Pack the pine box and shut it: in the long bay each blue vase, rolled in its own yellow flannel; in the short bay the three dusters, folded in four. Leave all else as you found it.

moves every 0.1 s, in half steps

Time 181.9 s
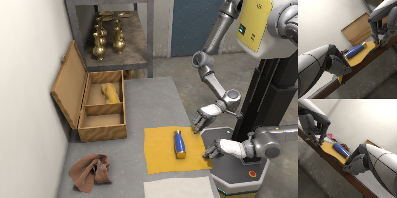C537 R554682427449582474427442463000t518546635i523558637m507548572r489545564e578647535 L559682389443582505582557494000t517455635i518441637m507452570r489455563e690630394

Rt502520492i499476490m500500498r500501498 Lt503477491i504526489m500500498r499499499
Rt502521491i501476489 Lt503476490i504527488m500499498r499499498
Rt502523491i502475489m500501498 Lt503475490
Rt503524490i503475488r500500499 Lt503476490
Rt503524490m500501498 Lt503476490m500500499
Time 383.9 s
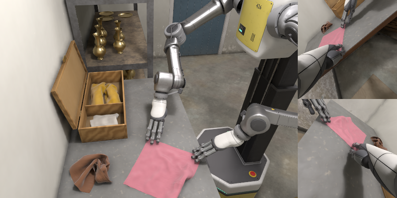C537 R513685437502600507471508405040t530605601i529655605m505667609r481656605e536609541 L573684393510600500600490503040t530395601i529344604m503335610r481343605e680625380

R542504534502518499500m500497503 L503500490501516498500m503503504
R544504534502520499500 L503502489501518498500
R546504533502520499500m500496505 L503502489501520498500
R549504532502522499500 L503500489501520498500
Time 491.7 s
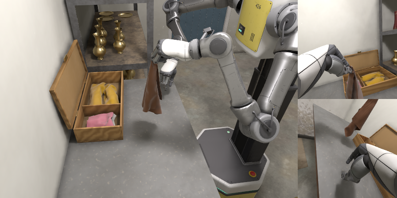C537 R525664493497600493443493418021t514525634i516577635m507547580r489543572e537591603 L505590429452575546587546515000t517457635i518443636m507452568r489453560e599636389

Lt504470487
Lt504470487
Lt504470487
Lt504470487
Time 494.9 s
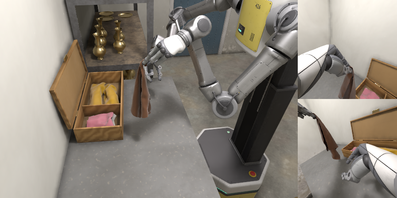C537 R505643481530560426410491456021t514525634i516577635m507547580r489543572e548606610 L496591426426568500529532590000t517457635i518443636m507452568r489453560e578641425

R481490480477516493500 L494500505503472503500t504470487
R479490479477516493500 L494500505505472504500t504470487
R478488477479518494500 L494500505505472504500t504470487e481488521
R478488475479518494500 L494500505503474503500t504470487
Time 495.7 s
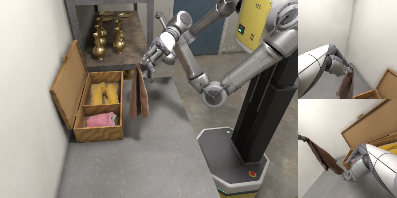C537 R494638469516530406402493482021t514525634i516577635m507547580r489543572e562633594 L493591428428564474488526596000t517457635i518443636m507452568r489453560e570636437

R476490468479516494500 L494500505503474503500t503470487
R477490466479516494500 L494500505505472504500t503470487
R475492465480518492500 L493500504505472504500t503470487
R476494468480516492500 L494500505503476503500t503470487e483484541
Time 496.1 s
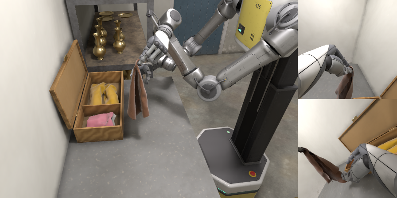C537 R488636462506514401400497494021t514525634i516577635m507547580r489543572e570644578 L491592428433563461468523592000t517457635i518443636m507452568r489453560e566632443

R480494471483514493500 L495500503503478503500t503470487e490488545
R487494479489512497500 L497498503503484503500t503470487
R494494486492508498500 L499496502501490502500t503470487e496492522
R498498491 L502498501t503470487
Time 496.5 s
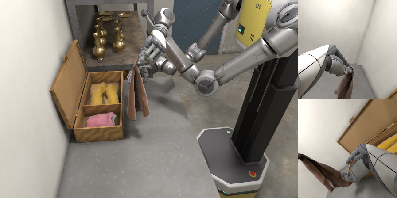C537 R485635458500506400400500500021t514525634i516577635m507547580r489543572e575649566 L490592428436563455459521589000t517457635i518443636m507452568r489453560e564630450

Lt503470487
Lt503470487
R502498501 Lt503470487
Lt503470487
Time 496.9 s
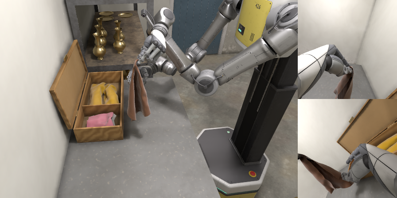C537 R484635458499506400400500501021t514525634i516577635m507547580r489543572e575649565 L490592428436563455459521589000t517457635i518443636m507452568r489453560e564630451

Lt503470487
R502498499 L502500499t503470487
R503496497 L503500497t503470487
Lt503470487
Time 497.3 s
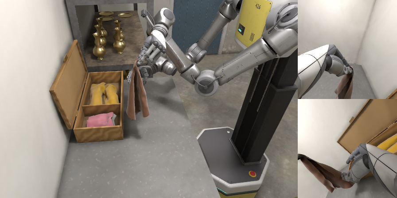C537 R485635458499506400400500501021t514525634i516577635m507547580r489543572e575649565 L490592428436563455459521589000t517457635i518443636m507452568r489453560e565630451

Lt503470487
L504498499t503470487
Lt503470487
Lt503470487
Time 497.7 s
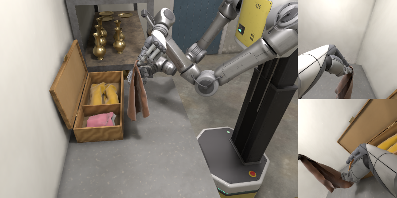C537 R485635458499506400400500501021t514525634i516577635m507547580r489543572e575649565 L490592428436563455459521589000t517457635i518443636m507452568r489453560e565630451

Lt503470487
Lt503470487
Lt503470487
Lt503470487
Lt503470487
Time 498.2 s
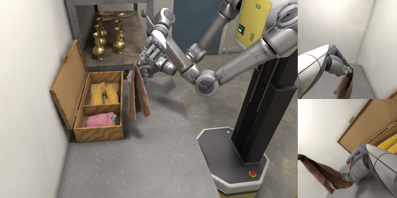C537 R485635458499506400400500501021t514525634i516577635m507547580r489543572e575649565 L490592428436563455459521589000t517457635i518443636m507452568r489453560e565630451

Lt503470487
Lt503470487
Lt503470487
Lt503470487
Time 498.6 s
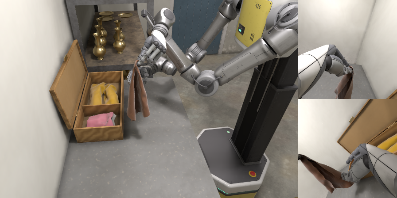C537 R485635458499506400400500501021t514525634i516577635m507547580r489543572e575649565 L490592428436563455459521589000t517457635i518443636m507452568r489453560e565630451

Lt503470487
Lt503470487
Lt503470487
Lt503470487
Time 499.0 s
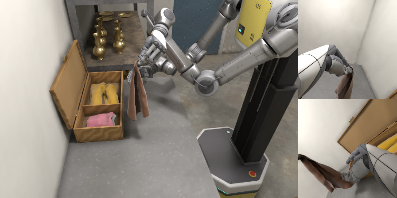C537 R485635458499506400400500501021t514525634i516577635m507547580r489543572e575649565 L490592428436563455459521589000t517457635i518443636m507452568r489453560e565630451

Lt503470487
Lt503470487
Lt503470487
Lt503470487
R504500501 L506502500t503470487
R505500504501500502500 L511506497t503470487
R508500507503498503500 L518512495499502498500t503470487
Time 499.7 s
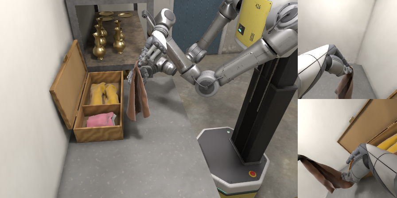C537 R485635458499506400400499501021t514525634i516577635m507547580r489543572e575649565 L491593428436563455459521589000t517457635i518443636m507452568r489453560e566631451

R512500510506496502500 L525518493499504498500t503470487
R513500512508496502500 L531524493499506498500t503470487e527528481
R512500514510496503500 L533528493499506496500t503470487e528528477
R513502512510496503500 L531528493499506496500t503470487
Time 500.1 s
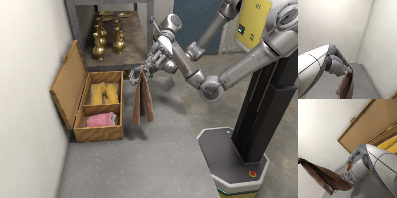C537 R487636461502512401400498498021t514525634i516577635m507547580r489543572e574648571 L497598427436564458463523590000t517457635i518443636m507452568r489453560e571637447

R513502512510496503500 L530526490499506496500t503470487
R513502512509496505500 L529524488499508496500t503470487
R513500512509496505500e482482532 L526524485499508498500t503470487
R514502510510496503500e482482532 L523524478499510498500t503470487
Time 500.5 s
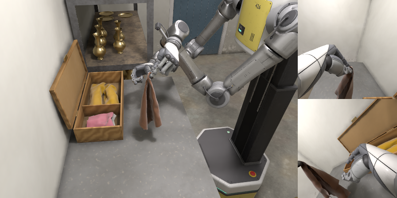C537 R490637463504519402400495495021t514525634i516577635m507547580r489543572e572646577 L502604424435565461469524592000t517457635i518443636m507452568r489453560e579643444

R514502510510496503500e483484528 L521522471499510498500t503470487
R514502510510494503500e486486525 L519522464499508496500t503470487
R514502510511494503500e486484525 L517522459499510496500t503470487
R514504510509496505500e487484523 L517522459499510498500t503470487
